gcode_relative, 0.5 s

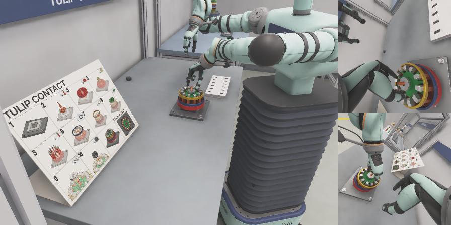R 438 -151 230, 0 0 -100, 78 63 0, 27, tips 13 12 105, 13 66 105, 5 36 62. L 456 -25 118, 28 17 -94, -42 91 4, 25, tips 13 -13 104, 13 -66 106, 5 -36 59. Base. Camera 749 912 563, -17 -84 -51, -98 20 1

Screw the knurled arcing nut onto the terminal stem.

T1 G91 G1 X0.0 Y0.6 Z0.1 A0.0 B0.0 C0.0 S26.7
T2 G91 G1 X-12.4 Y65.6 Z18.9 A-8.9 B14.3 C16.3 S25.4
T2 M100 (middle) 0.0 0.1 2.5
